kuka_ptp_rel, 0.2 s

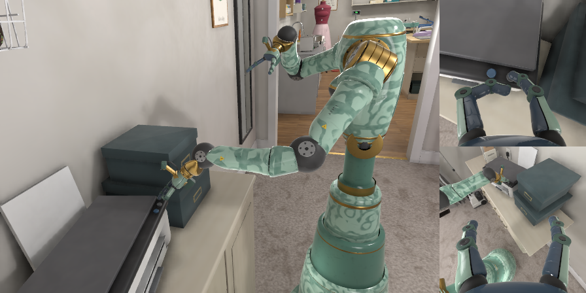R joints 63 36 -43 136 66 -76 118, 339 15 437, 43 72 -55, 85 -52 -2, 83, tips 0 -50 96, 0 49 97. L joints 31 39 -18 67 21 -46 118, 531 403 173, 70 27 -66, 36 -93 0, 0, tips 0 0 97, 0 -7 71. Torso joints 511. Camera 132 993 614, 32 -86 -40, -95 -32 -6

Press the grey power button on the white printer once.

L: PTP_REL {A1 0.88, A2 -1.15, A3 -0.37, A4 -3.50, A5 -0.17, A6 2.40, A7 -0.98}
